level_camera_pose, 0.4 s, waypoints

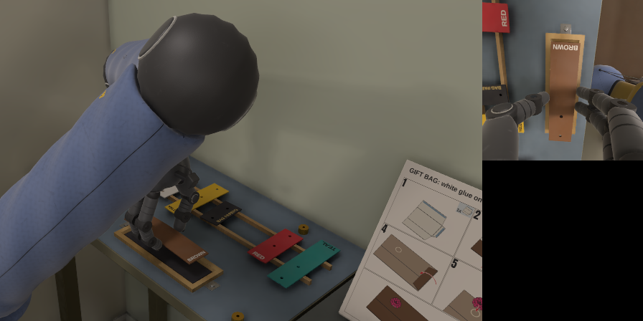R -117 716 1005, 1 100 0, -70 0 -71, 46, tips 0 -35 177, 15 33 178, -15 34 178. Base. Camera 775, 2 48 87, 100 -4 0
R471679501501600500430500429046t500500500i500500500m500500500 B500500500

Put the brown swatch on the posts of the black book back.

R471681501501600500430500429045t500501500i500499500m500499500
